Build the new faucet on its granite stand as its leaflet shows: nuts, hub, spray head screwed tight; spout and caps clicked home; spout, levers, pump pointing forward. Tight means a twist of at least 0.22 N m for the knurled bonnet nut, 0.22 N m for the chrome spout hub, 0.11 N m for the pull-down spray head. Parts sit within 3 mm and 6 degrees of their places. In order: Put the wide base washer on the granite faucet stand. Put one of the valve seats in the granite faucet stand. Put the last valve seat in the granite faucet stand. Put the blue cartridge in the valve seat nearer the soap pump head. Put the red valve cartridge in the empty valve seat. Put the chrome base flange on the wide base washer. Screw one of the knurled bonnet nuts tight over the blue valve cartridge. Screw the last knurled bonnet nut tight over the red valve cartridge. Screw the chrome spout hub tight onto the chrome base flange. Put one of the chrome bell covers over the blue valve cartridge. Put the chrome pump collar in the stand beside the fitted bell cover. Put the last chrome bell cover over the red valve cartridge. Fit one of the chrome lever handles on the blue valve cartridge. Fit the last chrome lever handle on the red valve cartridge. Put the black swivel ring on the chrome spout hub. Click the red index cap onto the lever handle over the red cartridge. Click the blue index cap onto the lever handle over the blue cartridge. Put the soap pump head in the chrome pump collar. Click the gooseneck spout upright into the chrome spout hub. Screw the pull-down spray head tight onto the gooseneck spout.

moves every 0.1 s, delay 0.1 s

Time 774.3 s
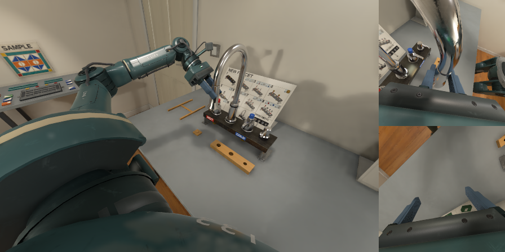C541 R620542237500600501470499595110e604509167 L522562361568562460449500414031e424543341 E547540

L501501505500462501500
L500502505500461501500
L500502505500462500500
L499502505501464500500
L499502505500465500500
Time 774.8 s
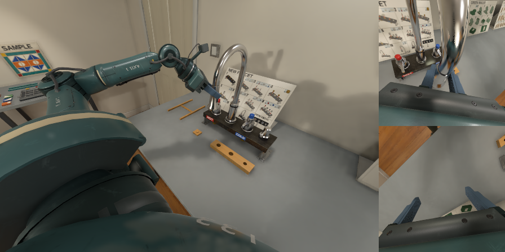C541 R620542237500600501470499595110e604509167 L522562363577562513517500401031e410543332 E547540

L498502505500464501500
L497502505500462501500
Re500500500 L497502505500462500500e533496523
L496501505500461500500e544493526
Re502503501 L496501504500461500500e553492527
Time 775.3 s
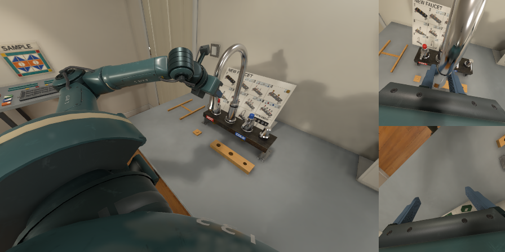C541 R620542237500600501470499595110e604509167 L521562365553562558574500433031e418543338 E547540

L496501503500466500500
L496501503500473500500
L497501502500483501500
L498501502500492501500
hold
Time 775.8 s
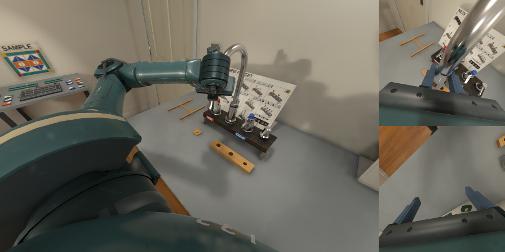C541 R620542237500600501470499595110e604510167 L519562366517562577598499479030e440540347 E547540

hold
L499501501500499501522
hold
hold
hold
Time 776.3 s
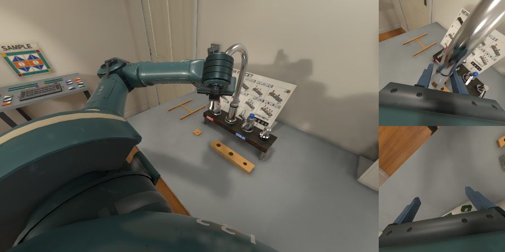C541 R620542237500600501470499595110e604510166 L519562366515562577598500481046e441540347 E547540

hold
hold
L500500501500502500500
L501500500500510500500
L502500499500521500500
L503501499500533500500
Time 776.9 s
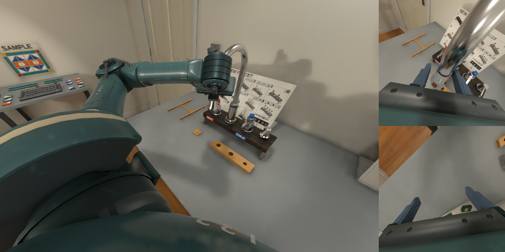C541 R620542237500600501470499595110e604510167 L519562366519562576597500476052e438540347 E547540

L504501498499541500500
L504500496499544500500
L504499496500543499500
L503499496500540499500
L502499497500538499500
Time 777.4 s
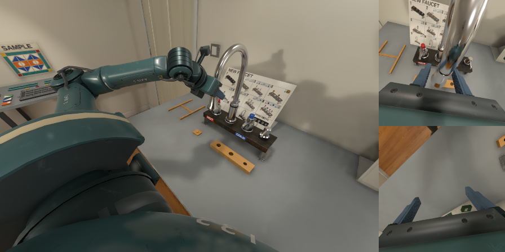C541 R620542237500600501470499595110e605510167 L521563364562563547560500420052e414543335 E547540

L501499496500536499500
L501499496500536499500
L501500496500538500500
L501499495500541500500
L500499494500544499500
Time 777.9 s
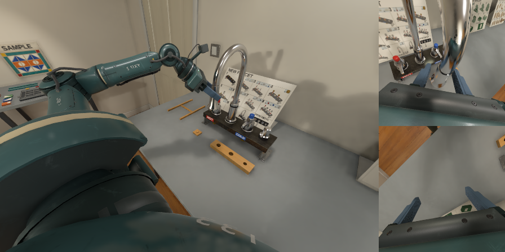C541 R620542237500600501470499595110e605510167 L522562363578563498498500400052e412544333 E547540

Re500500500 L498500494500545499500e541497524
L497500494500547499500
L497499495501546500500
L497501496500539500500
L498501497500530500492
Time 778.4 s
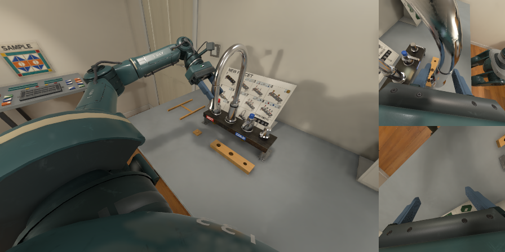C541 R620542237500600501470499595110e604510167 L520562360553562442426500433052e435543346 E547540

L498501498501518500500
L499500499501507501492
L499500500500501501492
L500500500500500500492
L500500500500500500492
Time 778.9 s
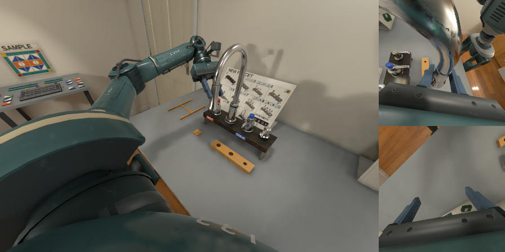C541 R620542237500600501470499595110e604510167 L520562359533562429410500457036e447542349 E547540

L500500500500500500492
hold
hold
L500500500500494501492
L501500501500486501500
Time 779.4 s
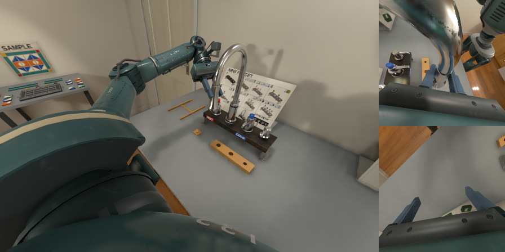C541 R620542237500600501470499595110e604510167 L520562359534562429410500457031e447542349 E547540

L502500501500476500500
L503501502500468500500
L503501503500463500500
L502501504500461500500
L502501504500461500500
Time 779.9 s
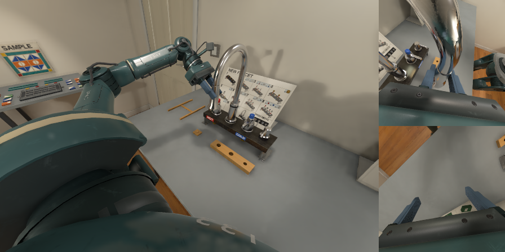C541 R620542237500600501470499595110e605510167 L521562361565562456443500418031e429544343 E547540

L502501505500461500500
L501501505500461500500
L500501505500462500500
L500502505500463500500
L499502505500464500500
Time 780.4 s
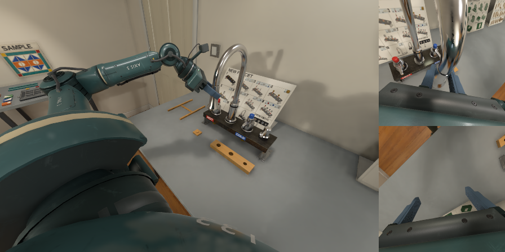C541 R620542237500600501470499595110e604510167 L522562363578562508510500401031e411544333 E547540

L499502505500464500500
L498502505500463500500
L498502505500461500500
Re500500500 L497501505500461500500e535495524
L496501504500461500500
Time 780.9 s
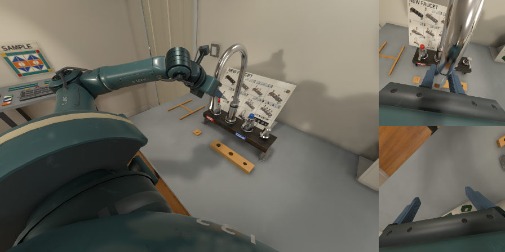C541 R620542237500600501470499595110e604510167 L521562365556562555570500428031e415543335 E547540

L496501504500461500500
L496501503500467500500
L497501503500474500500
L498501502500484500500
L499501502500493500500
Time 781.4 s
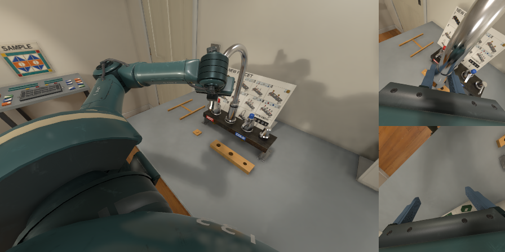C541 R620542237500600501470499595110e604510167 L519562366518562577598500478031e438541347 E547540

hold
hold
L499501501500500500522
hold
hold
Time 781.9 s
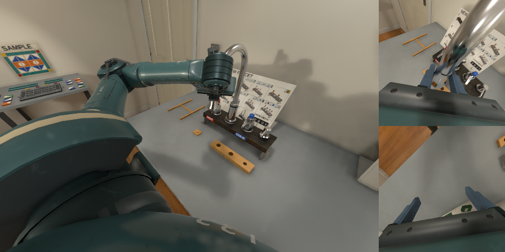C541 R620542237500600501470499595110e604510167 L519562366515562577598500481039e441540347 E547540

hold
hold
L501500500500507500500
L502500500500516500500
L503500500499528500500
